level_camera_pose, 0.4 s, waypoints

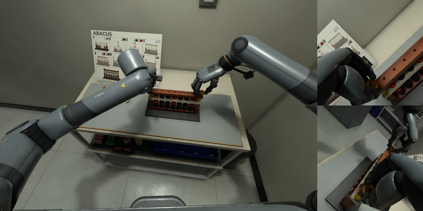R 196 453 431, 0 100 1, -100 0 -3, 16, tips 17 31 123, 25 63 125, 6 65 125, -13 40 63. L -40 453 464, -1 100 0, -27 0 -96, 17, tips 17 -30 124, 25 -62 124, 6 -64 125, -13 -40 61. Camera 634, 0 79 62, 100 0 0
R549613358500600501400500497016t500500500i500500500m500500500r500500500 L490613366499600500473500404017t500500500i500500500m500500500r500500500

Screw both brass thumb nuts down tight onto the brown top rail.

R549613358500600501420500560001t501515496i500494498m500491497r500501496 L490613366500600500418500442001t501485495i499506498m500509497r500499497
